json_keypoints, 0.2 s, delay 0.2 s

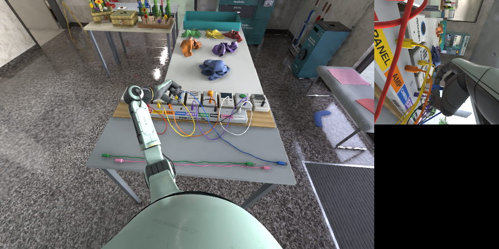R 734 105 121, 8 -85 -52, 99 2 12, 1, tips 23 41 128, 29 67 131, 8 54 76, -14 52 67. Base. Camera 106 9 678, 63 7 -77, 11 -99 0
{"arm": {"points": [723.8, 207.0, 183.5, 723.4, 104.9, 119.7, 744.3, 105.4, 122.2], "thumb": [23.0, 40.7, 128.4], "index": [29.1, 67.4, 131.0], "middle": [8.5, 54.2, 75.6], "ring": [-13.5, 52.1, 66.9]}, "base": [0.0, 0.0, 0.000]}

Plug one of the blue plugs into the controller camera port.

{"arm": {"points": [725.4, 206.5, 141.6, 726.6, 102.2, 81.4, 746.4, 103.0, 83.9], "thumb": [24.0, 57.6, 120.4], "index": [28.1, 51.4, 122.0], "middle": [8.4, 53.9, 76.2], "ring": [-13.5, 52.2, 66.8]}, "base": [0.1, 0.0, 0.000]}
